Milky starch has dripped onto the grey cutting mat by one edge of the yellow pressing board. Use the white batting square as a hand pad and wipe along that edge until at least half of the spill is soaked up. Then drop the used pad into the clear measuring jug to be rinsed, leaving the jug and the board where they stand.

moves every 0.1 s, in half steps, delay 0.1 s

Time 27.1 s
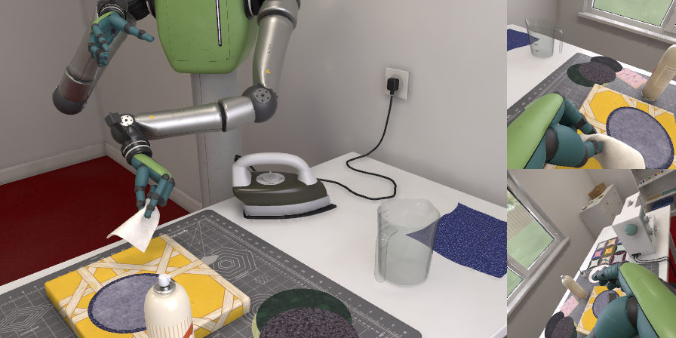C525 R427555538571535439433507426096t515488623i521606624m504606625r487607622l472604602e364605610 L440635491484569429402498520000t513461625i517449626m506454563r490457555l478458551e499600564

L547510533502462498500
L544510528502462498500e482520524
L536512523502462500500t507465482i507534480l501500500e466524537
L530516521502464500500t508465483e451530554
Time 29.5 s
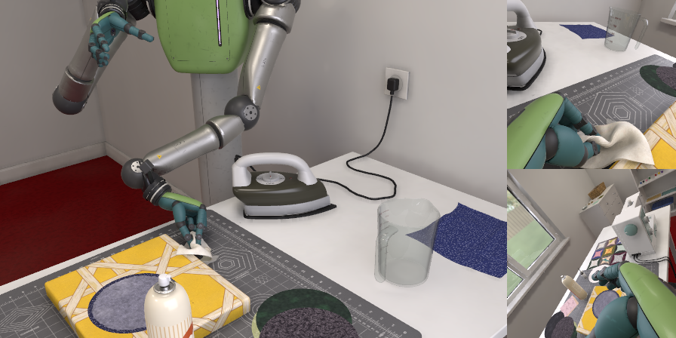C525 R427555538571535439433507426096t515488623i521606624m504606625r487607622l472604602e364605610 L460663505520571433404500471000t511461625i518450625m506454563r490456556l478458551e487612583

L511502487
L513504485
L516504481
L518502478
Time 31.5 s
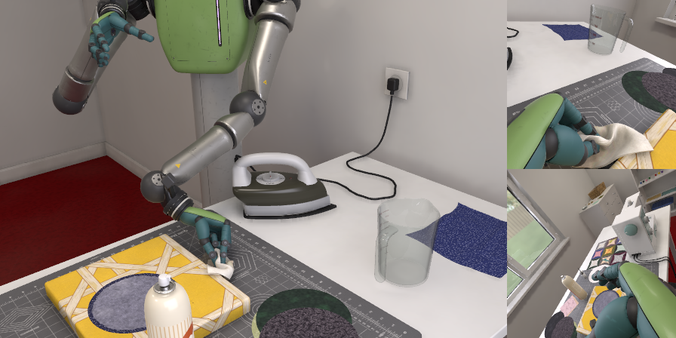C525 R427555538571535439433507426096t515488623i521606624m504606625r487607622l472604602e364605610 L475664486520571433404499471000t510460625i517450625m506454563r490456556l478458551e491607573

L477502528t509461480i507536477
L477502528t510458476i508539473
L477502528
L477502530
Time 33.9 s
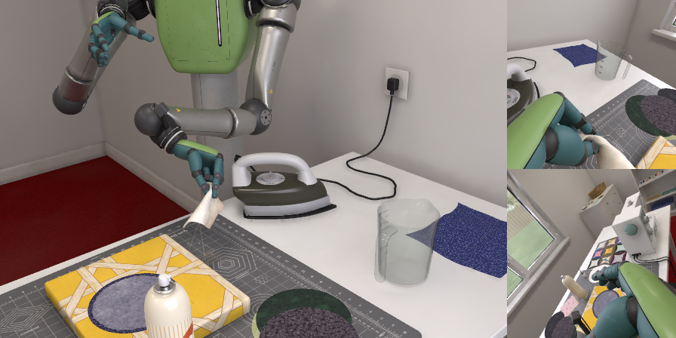C525 R427555538571535439433507426096t515488623i521606624m504606625r487607622l472604602e364605610 L474628500516574435403499475000t510460624i517450625m506454563r490456556l478458551e495616584

L599456477514512499500t510460479i508537476
L601460477512510501500t509467485i506531483m500500499r499500499l501500499
L599462477512510501500t507475490i504523489l500500499
L601462477512510499500t507478492i504521491
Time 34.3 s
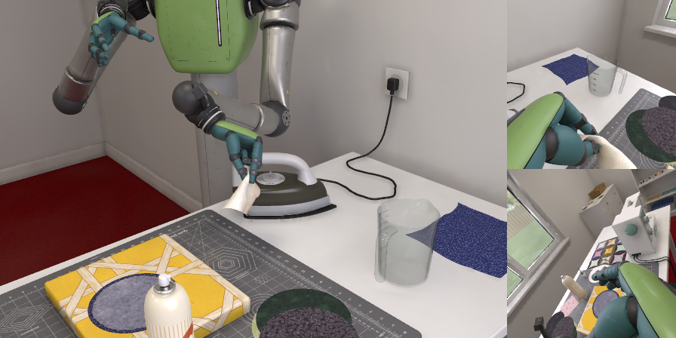C525 R427555538571535439433507426096t515488623i521606624m504606625r487607622l472604602e364605610 L495619496510581442401500483000t510460625i517449625m506454562r490456555l478458550e508617582

L601462477512510499500e568488478
L603462475512512501500l501500501e562486480
L601464475514512501500m500500501e542488486
L601466477514512501500e515492489
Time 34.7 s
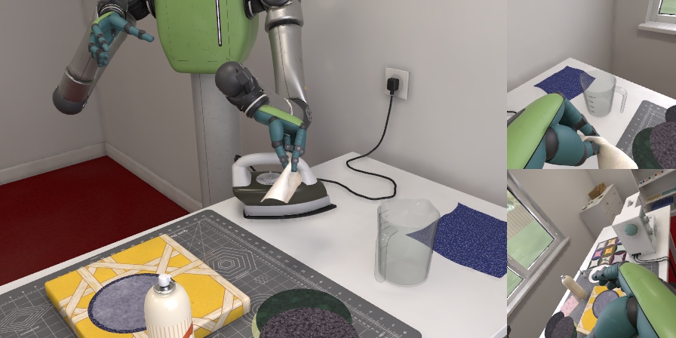C525 R427555538571535439433507426096t515488623i521606624m504606625r487607622l472604602e364605610 L517611491504586450400501492000t510460625i517449625m506455562r489457555l478458550e521615579

L603470475516512501500e499490486
L605476476518508500500t507475490i504523489e500482478
L603484475520504500500t508471488i505527487e511474469
L603490475522502500500t509468485i506530483e529466465
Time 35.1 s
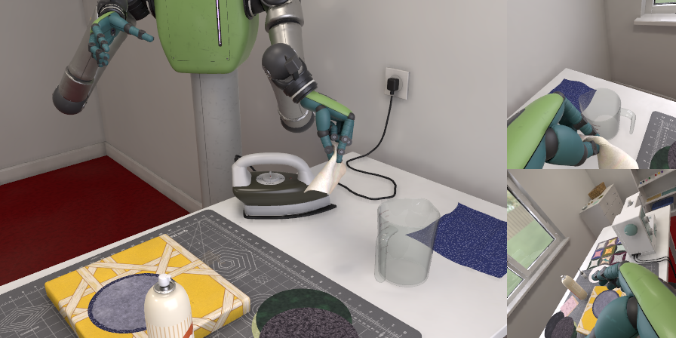C525 R427555538571535439433507426096t515488623i521606624m504606625r487607622l472604602e364605610 L539605487500592461400500500000t510460625i517450625m506454563r489456555l478458551e524612575

L599496475522500498500t509464482i506534480
L591500476520500498500t510461479i508536477
L578502481518500498500t510458476i508539473
L566504484516500500500
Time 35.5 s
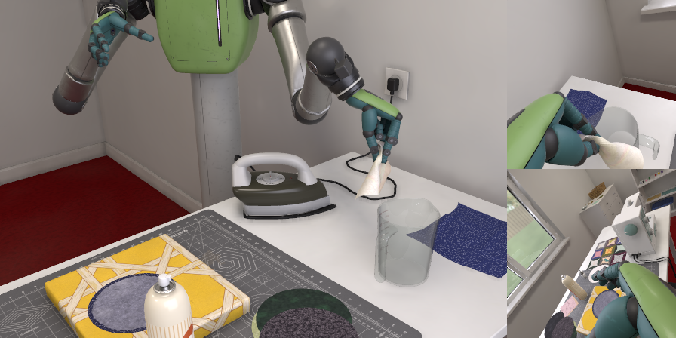C525 R427555538571535439433507426096t515488623i521606624m504606625r487607622l472604602e364605610 L560605483499597477400500501000t510460625i517450625m506454563r489456555l478458551e531604568

L549504487514500499500
L535502491510498499500
L520500496t511460479i508537476
Lt509468485i506530483m500500499
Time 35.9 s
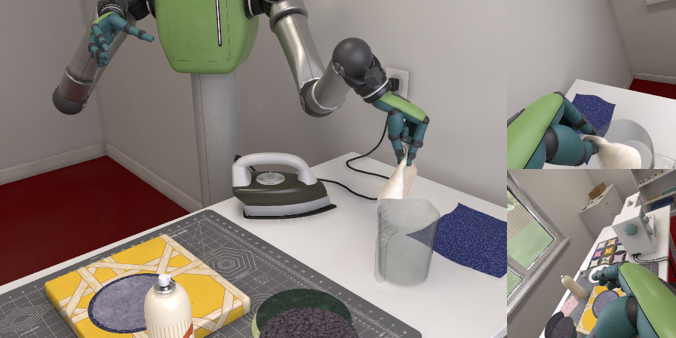C525 R427555538571535439433507426096t515488623i521606624m504606625r487607622l472604602e364605610 L569606481499599486400499500000t509459624i517450625m506454563r489456555l478458551e536598563

Lt508475490i504523489l500500499
Lt507478492i503520491
hold
Ll501500501
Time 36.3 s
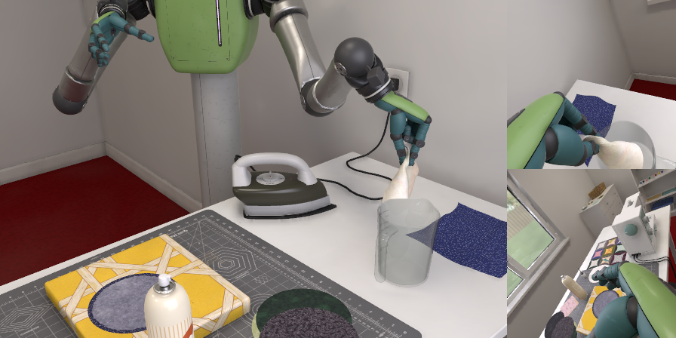C525 R427555538571535439433507426096t515488623i521606624m504606625r487607622l472604602e364605610 L570606481500599486400500500000t510460625i518450625m506454562r489457555l477458550e537598563

Lm500500501
L500502498502502500500
L508516497506502501500
L517532492512500499500
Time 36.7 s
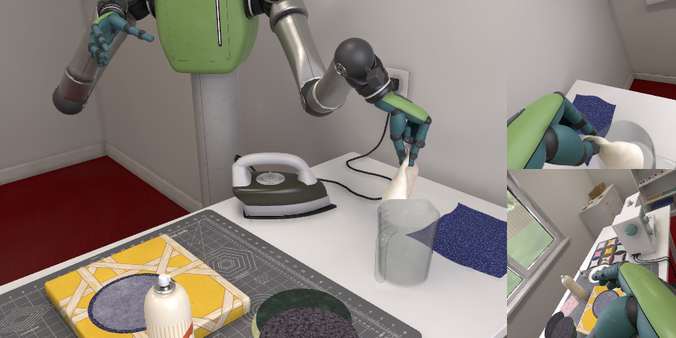C525 R427555538571535439433507426096t515488623i521606624m504606625r487607622l472604602e364605610 L570606481500599487400500501000t510460625i518450625m506455563r489456555l478458551e537598563

L517542488514500499500
L512546483512500499500
L502546480508500499500i503521490
L494546479t507475490i503523489
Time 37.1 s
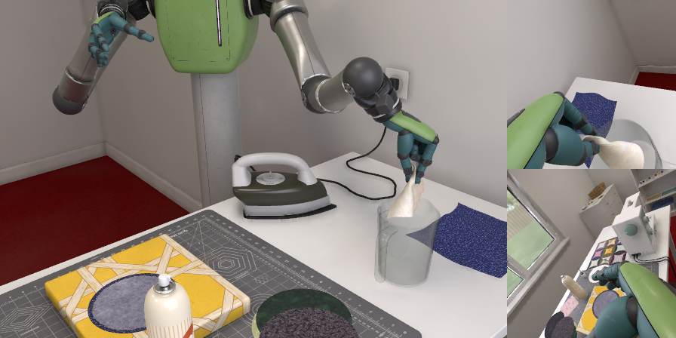C525 R427555538571535439433507426096t515488623i521606624m504606625r487607622l472604602e364605610 L573615478500600496400500500000t510460625i518450625m506454563r489456555l478458551e537595561

L490546481t507478491i503521490
L490548483
L491550489
L495550493
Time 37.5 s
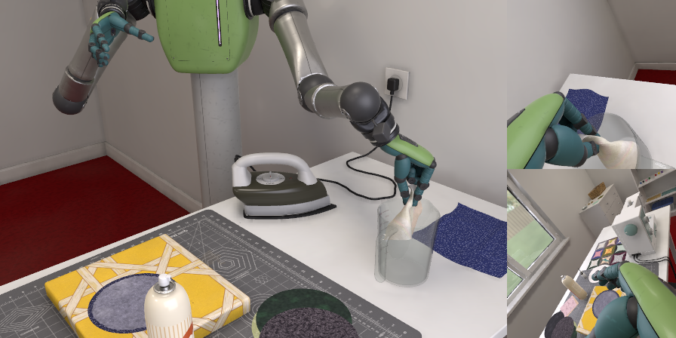C525 R427555538571535439433507426096t515488623i521606624m504606625r487607622l472604602e364605610 L571626474500600497400500500000t509460624i517450625m506454563r489456555l478458551e535594559

L496550498
L496548500
L496538502
L496528500
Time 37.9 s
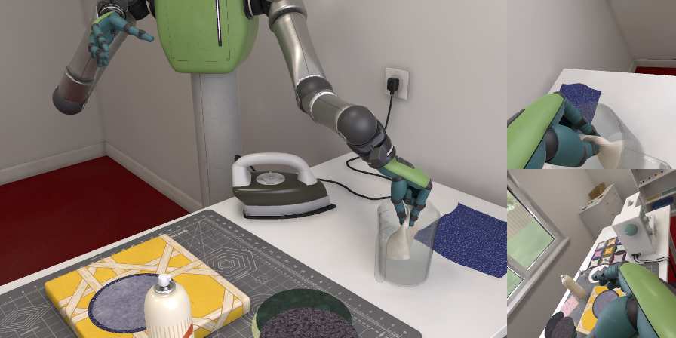C525 R427555538571535439433507426096t515488623i521606624m504606625r487607622l472604602e364605610 L570636474500600497400500500000t509460624i517450625m506454563r489456555l478458551e533595560

L498516500
L500506500
hold
hold
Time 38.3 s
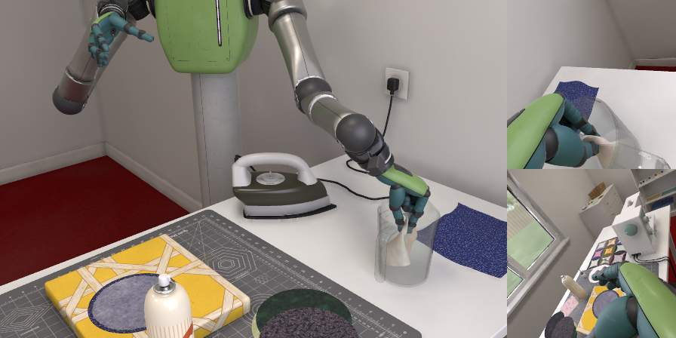C525 R427555538571535439433507426096t515488623i521606624m504606625r487607622l472604602e364605610 L570639474500600497400500500000t509460624i517450625m506454563r489456555l478458551e533596561

hold
L500498500t507478492i503520491
L500496500t507486495i502512495m500501502r500501502l500501501
L500496500t506504499i499493500m500502507r501502505l501502505
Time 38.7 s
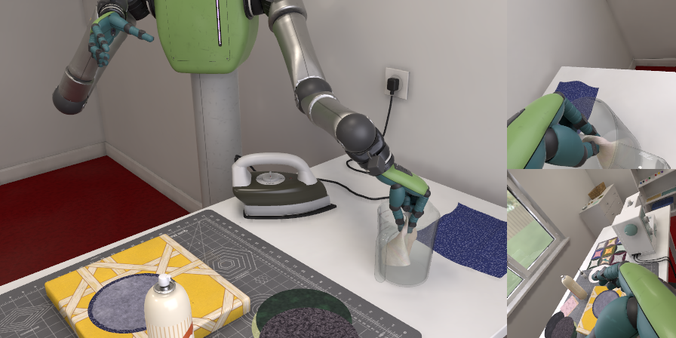C525 R427555538571535439433507426096t515488623i521606624m504606625r487607622l472604602e364605610 L570639474500600497400500500000t509460625i518450625m506455563r489456555l478458551e533596561

L500496500t505518500i497478500m500501506r501504507l501502505
L500496500t505521500i496475500m500501508r500501505l501502506
L500494500m500500503r500500503l500501504
L500482500t500507500i499493500m500500502r500500502l500501503
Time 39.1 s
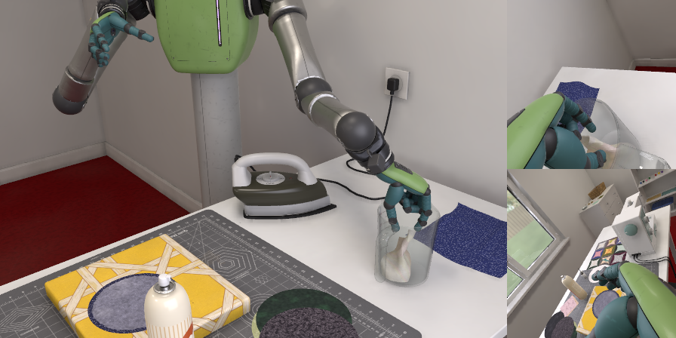C525 R427555538571535439433507426096t515488623i521606624m504606625r487607622l472604602e364605610 L570638474500600497400500500020t515478624i515428626m506457571r490460562l479461557e533596561

L500466500t500501500i500499500m500500502r500500502
L500448500i500501500m500500502r500500502
L500430500m500500502r500500502
L498414504
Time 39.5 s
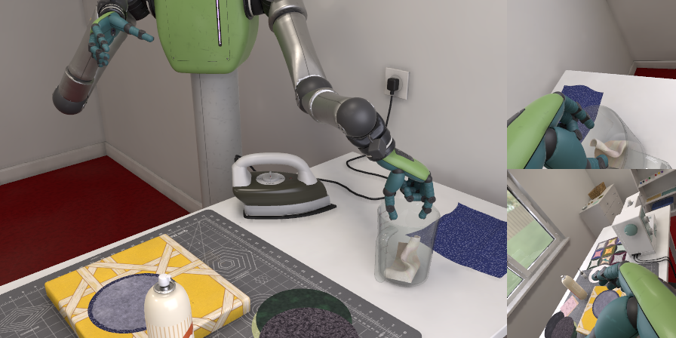C525 R427555538571535439433507426096t515488623i521606624m504606625r487607622l472604602e364605610 L570629474500600497400500500025t515481624i515425625m506457573r490459565l478461559e533595560

L495408510498500500500e511484491
L491416515492500501500
L484432523484500500500
L482450524474500502500
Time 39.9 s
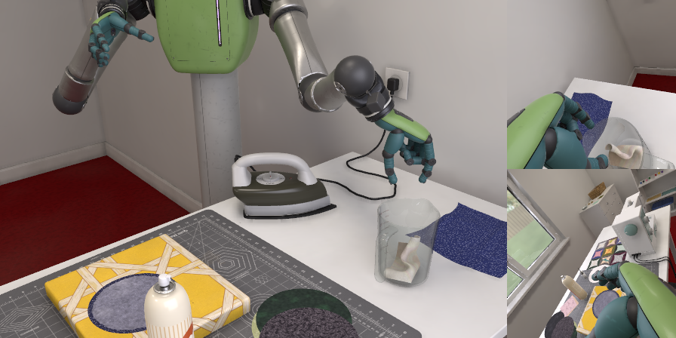C525 R427555538571535439433507426096t515488623i521606624m504606625r487607622l472604602e364605610 L569611476500600492400500500025t515481624i515425625m506457574r490460566l478461559e535593559

L481462526468500501500
L483470529466500501500
L479472530466500501500
L479474532466500501500
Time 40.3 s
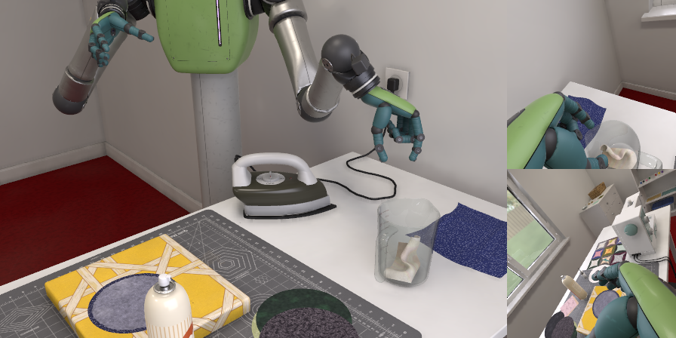C525 R427555538571535439433507426096t515488623i521606624m504606625r487607622l472604602e364605610 L565603480500596472400500501025t515481624i515425625m506457574r490460566l478461559e534602567

L477476532466500501500
L477480530468500501500
L479482528472500501500
L484484525476500502500e496528538
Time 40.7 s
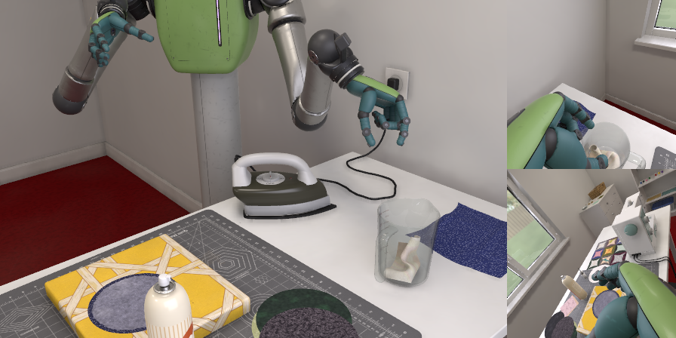C525 R427555538571535439433507426096t515488623i521606624m504606625r487607622l472604602e364605610 L559597487500584446400500501025t515481624i515425625m506457574r490460566l478461559e532612577

L486486521478500500500
L489490515484500500500
L491494511488500501500
hold
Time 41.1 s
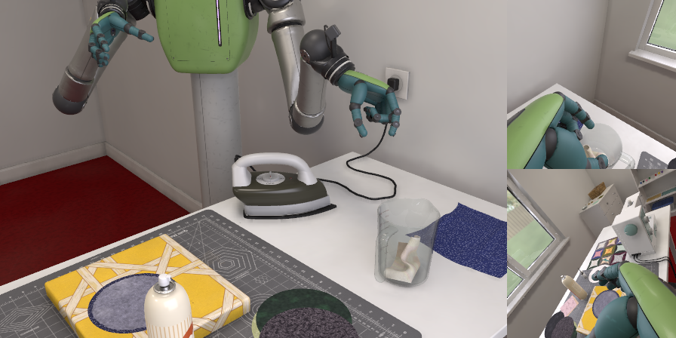C525 R427555538571535439433507426096t515488623i521606624m504606625r487607622l472604602e364605610 L557594490500576435400500500025t515481624i515425625m506457574r490460566l478461559e530617583

L500498502
hold
hold
hold
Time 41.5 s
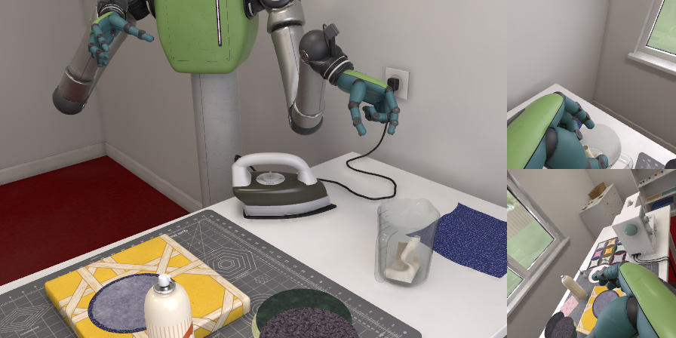C525 R427555538571535439433507426096t515488623i521606624m504606625r487607622l472604602e364605610 L556593491500574433400500500025t515481624i515425625m506457574r490460566l478461559e530618585

hold
hold
hold
hold
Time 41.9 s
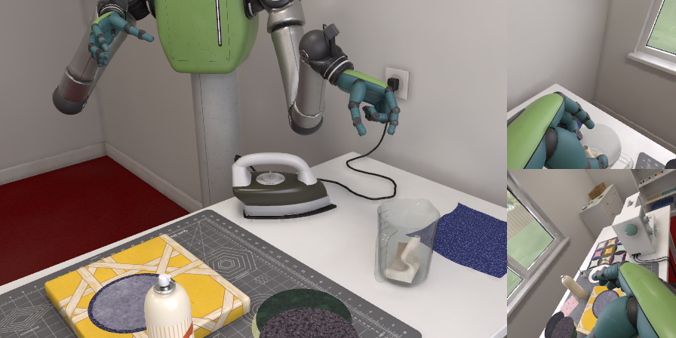C525 R427555538571535439433507426096t515488623i521606624m504606625r487607622l472604602e364605610 L556593491500574433400500500025t515481624i515425625m506457574r490460566l478461559e530618585

hold
hold
hold
hold
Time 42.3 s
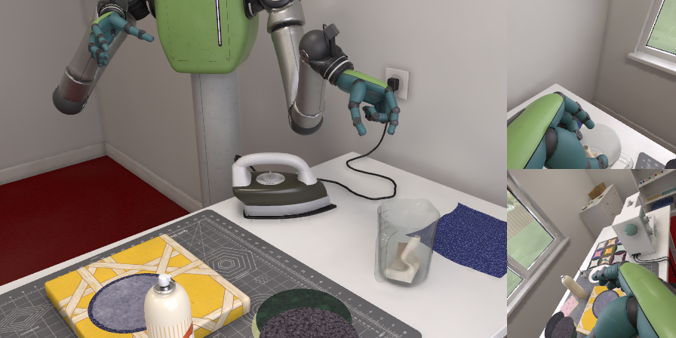C525 R427555538571535439433507426096t515488623i521606624m504606625r487607622l472604602e364605610 L556593491500574433400500500025t515481624i515425625m506457574r490460566l478461559e530618585

hold
hold
hold
hold
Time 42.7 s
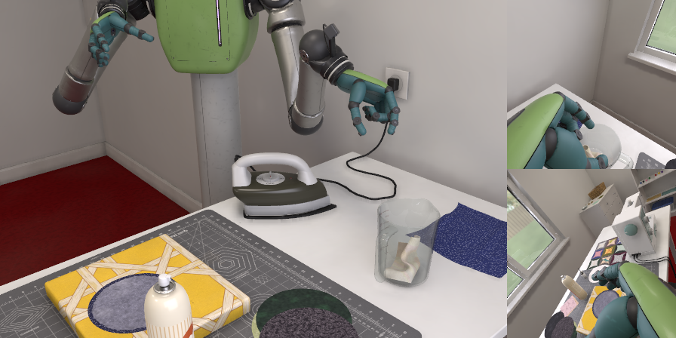C525 R427555538571535439433507426096t515488623i521606624m504606625r487607622l472604602e364605610 L556593491500574433400500500025t515481624i515425625m506457574r490460566l478461559e530618585

done
